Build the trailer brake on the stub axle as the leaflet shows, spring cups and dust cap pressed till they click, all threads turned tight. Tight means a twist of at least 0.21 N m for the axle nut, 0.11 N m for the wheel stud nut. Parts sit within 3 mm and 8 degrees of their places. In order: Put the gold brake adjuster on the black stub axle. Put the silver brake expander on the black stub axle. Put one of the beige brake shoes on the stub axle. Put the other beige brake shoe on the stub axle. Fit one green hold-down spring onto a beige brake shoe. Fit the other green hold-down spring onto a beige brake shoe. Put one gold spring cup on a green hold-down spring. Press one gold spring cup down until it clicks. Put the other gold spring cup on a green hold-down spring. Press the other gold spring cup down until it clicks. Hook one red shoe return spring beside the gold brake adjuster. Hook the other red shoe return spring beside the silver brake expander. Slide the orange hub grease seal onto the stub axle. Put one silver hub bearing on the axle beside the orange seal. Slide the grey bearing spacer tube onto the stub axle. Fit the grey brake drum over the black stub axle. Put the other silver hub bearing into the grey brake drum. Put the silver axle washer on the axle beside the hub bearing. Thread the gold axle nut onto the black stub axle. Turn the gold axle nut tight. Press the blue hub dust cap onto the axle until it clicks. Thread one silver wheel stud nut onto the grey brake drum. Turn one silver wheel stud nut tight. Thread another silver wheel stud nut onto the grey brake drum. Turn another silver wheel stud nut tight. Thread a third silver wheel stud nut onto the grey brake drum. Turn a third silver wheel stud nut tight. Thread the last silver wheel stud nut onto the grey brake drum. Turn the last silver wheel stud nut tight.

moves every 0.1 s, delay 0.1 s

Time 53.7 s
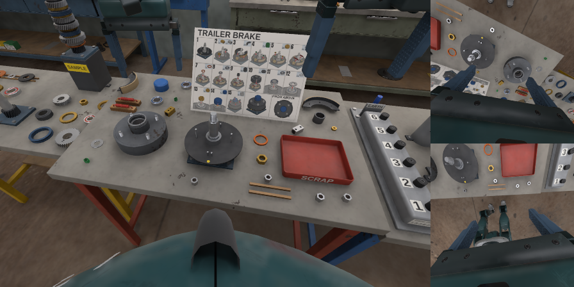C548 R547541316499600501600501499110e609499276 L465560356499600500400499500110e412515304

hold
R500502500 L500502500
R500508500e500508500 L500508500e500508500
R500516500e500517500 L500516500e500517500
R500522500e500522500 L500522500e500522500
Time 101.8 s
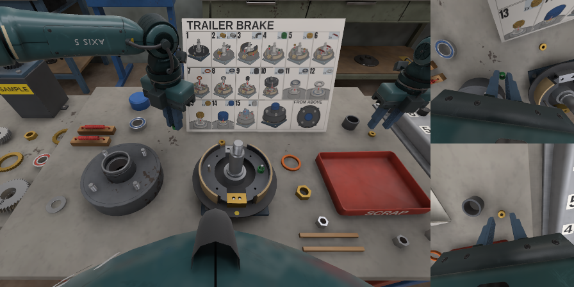C548 R618607359500600500600500499033e615535286 L477594343500600500583500445015e413525307

L530490458500537500500
L525492465500543500500
L521493470499543500500
L519495473499538500500
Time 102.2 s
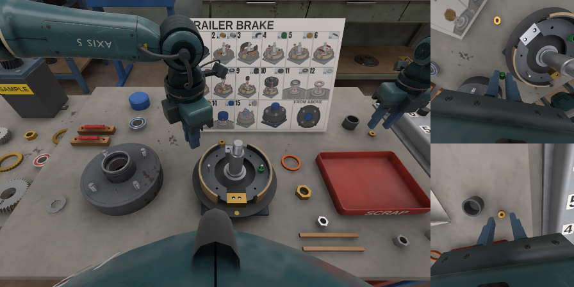C548 R618607359500600500600500499033e615535286 L488590328499600501543501410015e416522307

L518496476499531499500
L515497479500523499500
L511500484500514500500
L507504491500506500500
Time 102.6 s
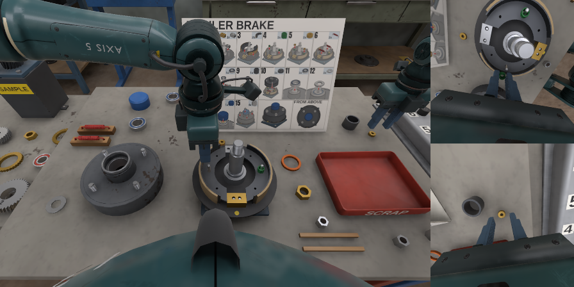C548 R618607359500600500600500499033e615535286 L495588318500600500502500400015e421522309

L503505497
hold
hold
hold
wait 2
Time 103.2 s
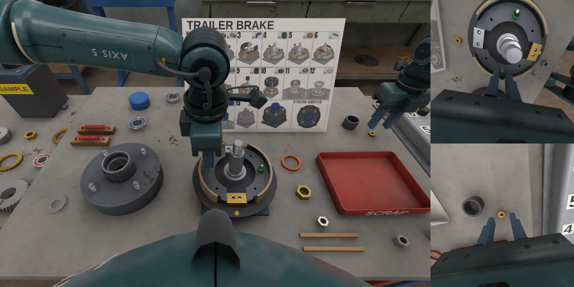C548 R618607359500600500600500499033e615535286 L496590317500600500499500400015e422523309

L500501500
L500502500
L500504500e502498500
L500506500
L500508500
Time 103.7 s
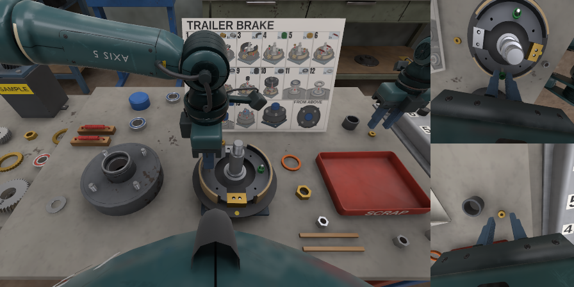C548 R618607359500600500600500499033e615535286 L496591317500600500499500400015e423522309

L500510500
L500510500
L500510500
L500509500
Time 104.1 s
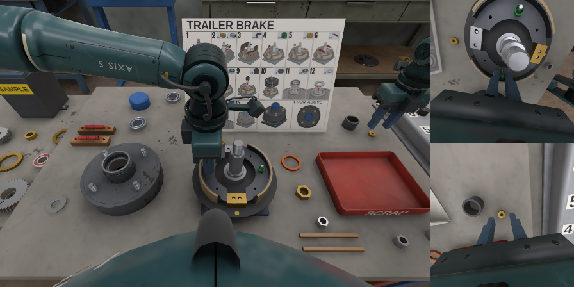C548 R618607359500600500600500499033e615535286 L496596317500600500499500400015e423525310

L500506500501500500500
L500503500
hold
hold
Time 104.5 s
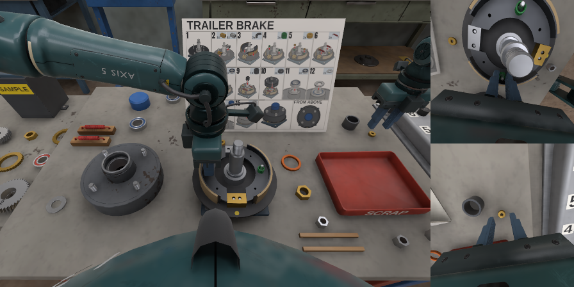C548 R618607359500600500600500499033e615535286 L496598317500600501499501400015e423525310

L500501500500500500510
L500501500500500500506
hold
hold
L500497500
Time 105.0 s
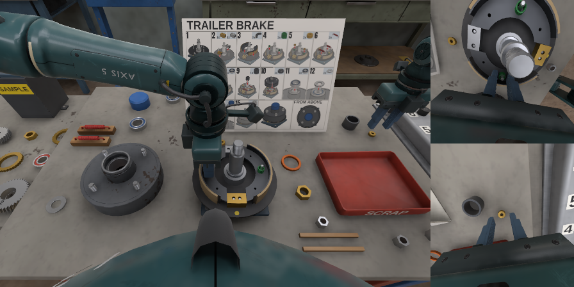C548 R618607359500600500600500499033e615535286 L496598317500600501499501400021e423525310

L500492500
L501486504500495500500
L503481511500487500500
L505482520499477500500
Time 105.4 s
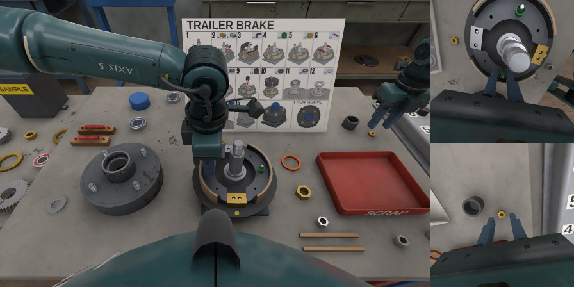C548 R618607359500600500600500499033e615535286 L497593318500600501505501400021e424523310

L507488527499468500500
L507494532500461501500
L508498533500458501500
L508502532500457500500
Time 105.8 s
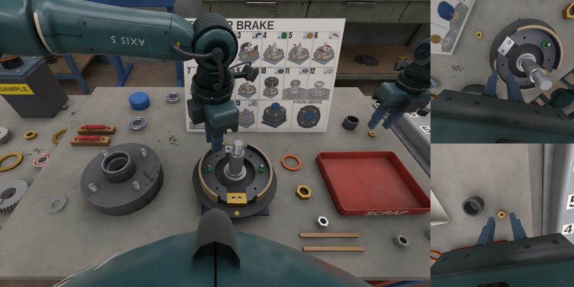C548 R618607359500600500600500499033e615535286 L499589329499600500547500412021e428522310

L507506531500456500500
L507510530500456500500e519503503
L507515528501457500500
L506520524501460500500
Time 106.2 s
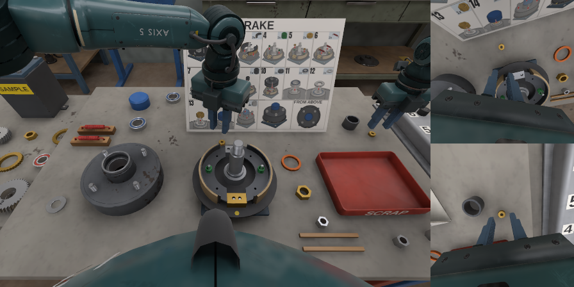C548 R618607359500600500600500499033e615535286 L502591342500600499592500460021e435523312

L504524518500466500500
L503525512500472500500
L502524506501479500500
L501520503501486500500
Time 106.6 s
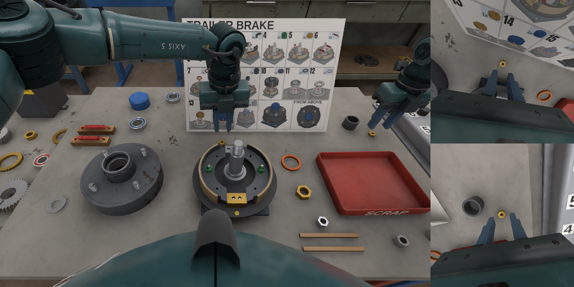C548 R618607359500600500600500499033e615535286 L504601351500600499599500513021e442529313

L500514501
L500507500500499500500
L500502500
hold
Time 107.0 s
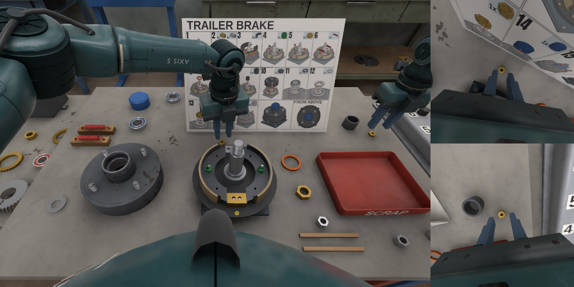C548 R618607359500600500600500499033e615535286 L504608351500600500597500525021e443532313

hold
hold
hold
L500500500500500500512
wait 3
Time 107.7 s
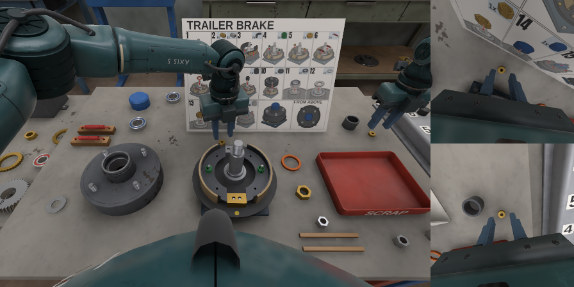C548 R618607359500600500600500499033e615535286 L504608352500600500597500525033e443532313

L499501500
L499503500
L499507500
L499512500
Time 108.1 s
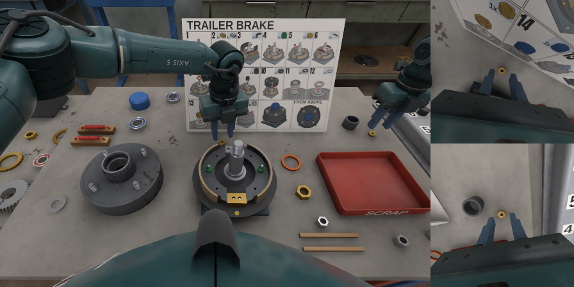C548 R618607359500600500600500499033e615535286 L504609352500600500597500525033e443532314

L499513500
L500512500
L500509500
L500506500
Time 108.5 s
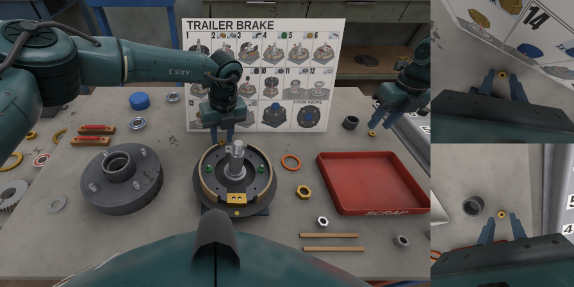C548 R618607359500600500600500499033e615535286 L504614351500600500597500525033e444536314

L500503500
hold
hold
L500500500500500500480
hold
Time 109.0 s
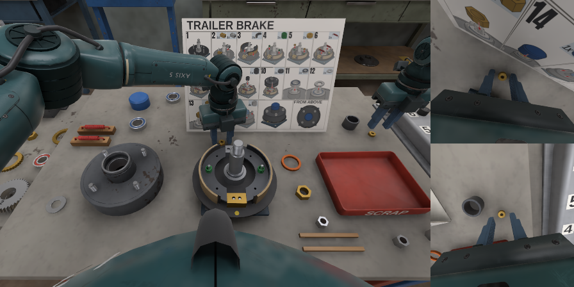C548 R618607359500600500600500499033e615535286 L504615351500600500597500525031e444536314

hold
hold
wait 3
L500496500
L500490499
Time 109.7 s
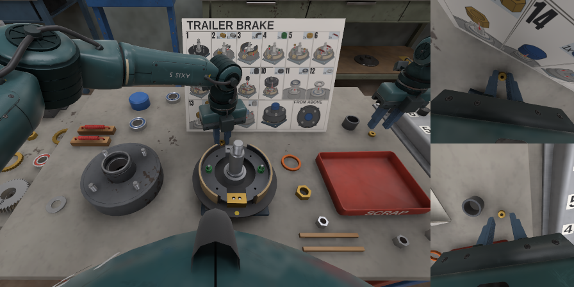C548 R618607359500600500600500499033e615535286 L504615352500600500597500525018e444536314

L500480498500498500500
L499471497500495500500
L498463491500490500500
L496459484500486500500
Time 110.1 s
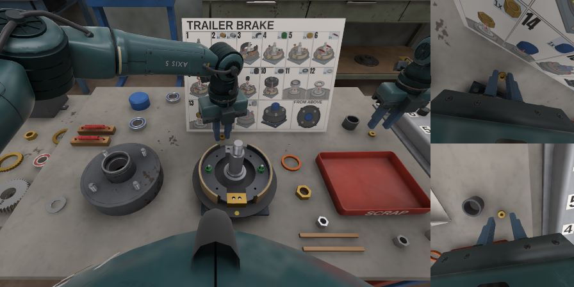C548 R618607359500600500600500499033e615535286 L504607351500600500596500529018e442531313

L494464476500485500500
L492473468499484501500
L491483460499483501500
L490491456499483500500e482479491
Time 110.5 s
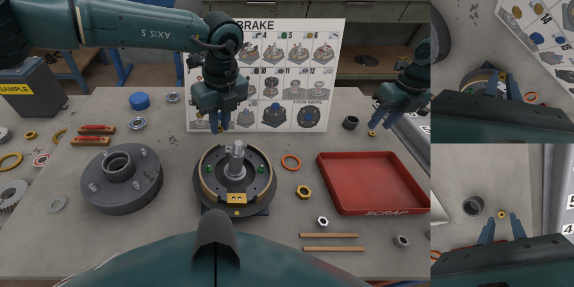C548 R618607359500600500600500499033e615535286 L501591341500600501587500550018e434520311

L490496459499486500500
L491499464500489500500
L493502472500493500500
L495504480499496501500
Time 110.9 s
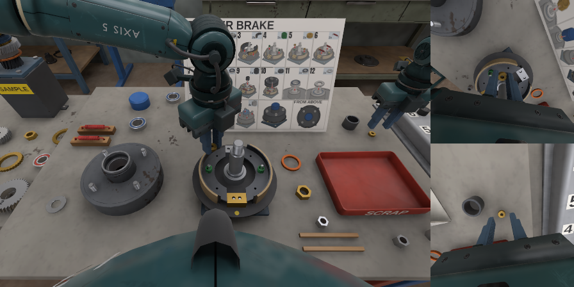C548 R618607359500600500600500499033e615535286 L497589323500600501574499567018e427512307

L498505489
L500506495
L500504499500500500500
hold
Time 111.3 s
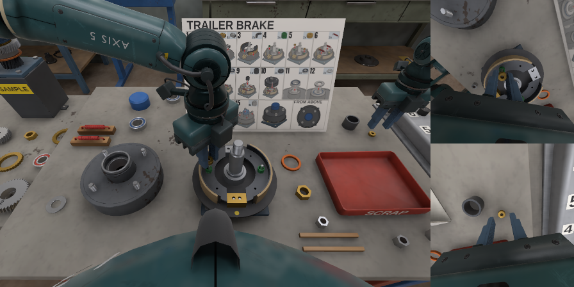C548 R618607359500600500600500499033e615535286 L496591317500600500571500570018e426511307

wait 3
L500501500
L500502500
L500504499
L500504500
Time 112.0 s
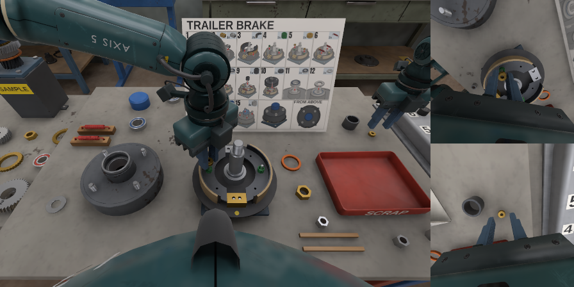C548 R618607359500600500600500499033e615535286 L496591317500600500571500570018e426511307

L500505500
L500506500
L500506500
L500505500
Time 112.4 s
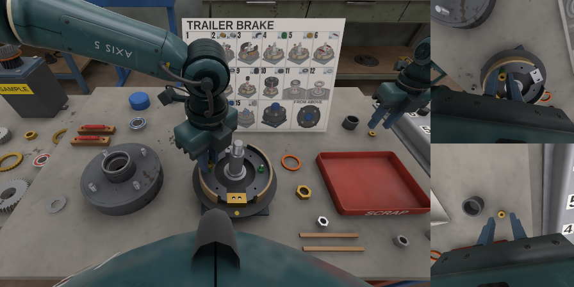C548 R618607359500600500600500499033e615535286 L496594317500600500571500570018e426513307

hold
hold
hold
L500501500500500500510
L500501500500500500507
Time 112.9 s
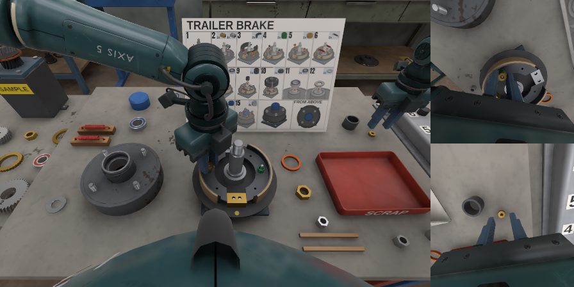C548 R618607359500600500600500499033e615535286 L496595317500600500571500570018e427513308

hold
hold
L500498500
L500495500
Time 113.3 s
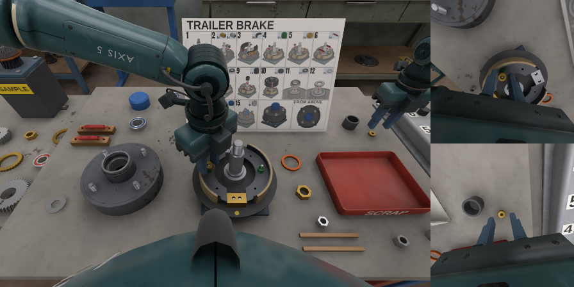C548 R618607359500600500600500499033e615535286 L496595317500600500571500570025e427513308

L500494500
L501495500501500500500
L501496500
hold
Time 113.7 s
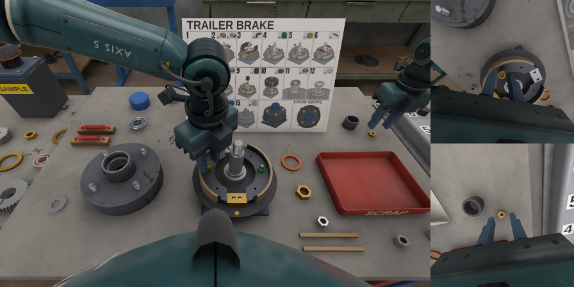C548 R618607359500600500600500499033e615535286 L496593317500600501571500570025e426512307

hold
hold
L500500500500500500484
hold
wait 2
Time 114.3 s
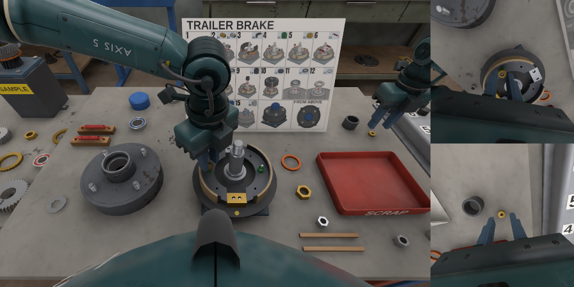C548 R618607359500600500600500499033e615535286 L496592317500600501571500570014e426512307

hold
hold
R499502500 L500501500
R499504499 L500503500
R499507499 L500505500
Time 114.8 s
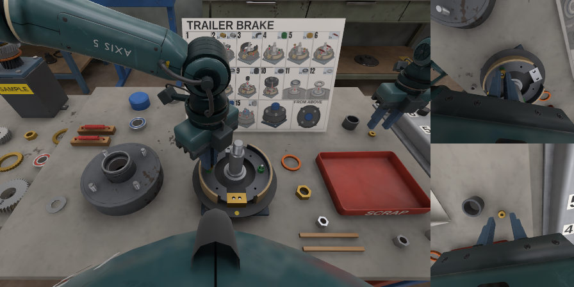C548 R618608359500600500600500499033e615535286 L496593317500600501571500570008e426512307

R499511499 L500508500
R499513499 L500512500
R499513500 L499516500
R500511501 L499517500
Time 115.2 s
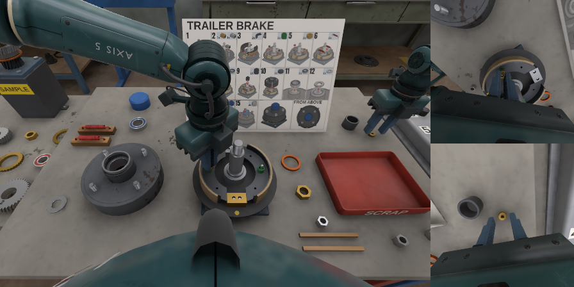C548 R617613358500600500600500499033e615537287 L496594317500600502571499570008e427513308

R501507502 L499518500
R500504502 L499515500
L499509500
R500501501 L499503500
